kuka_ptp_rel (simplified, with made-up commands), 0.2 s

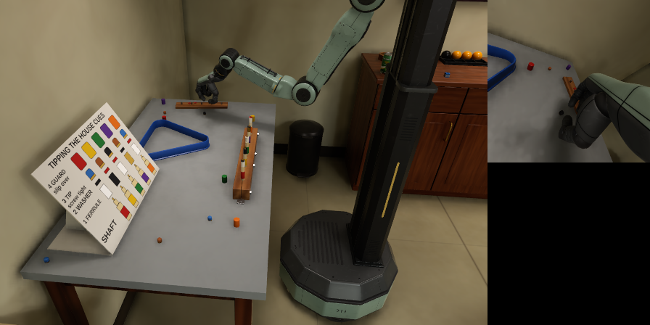R joints 15 19 92 -14 -75 20, 679 -188 78, 2 -2 -100, 81 -59 3, 11, tips 22 35 129, 24 77 131, 8 53 89, -13 49 79. Torso joints 693. Base. Camera 345 1323 767, 9 -83 -55, -99 -11 1

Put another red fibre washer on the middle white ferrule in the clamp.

PTP_REL {A1 2.51, A2 4.97, A3 -9.17, A4 -0.22, A5 3.75, A6 1.16}
GRIP(11.1)
